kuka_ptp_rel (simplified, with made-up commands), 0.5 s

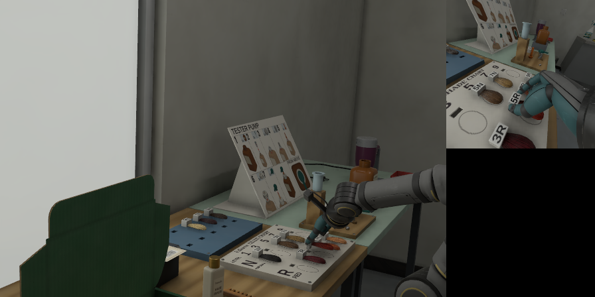R joints 16 -31 2 142 -49 39 119, 365 -154 34, 56 -1 -83, -1 -100 0, 12, tips 13 21 104, 13 55 105, 6 38 53. Torso joints 319. Base. Camera -80 1161 521, 47 -86 -19, -87 -48 5

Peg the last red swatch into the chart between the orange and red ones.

PTP_REL {A1 0.53, A2 0.21, A3 0.26, A4 0.84, A5 -0.73, A6 -0.95, A7 0.94}
GRIP(0.0)
SET_thumb({thumb_x 1.0, thumb_y 0.8, thumb_z 0.7})
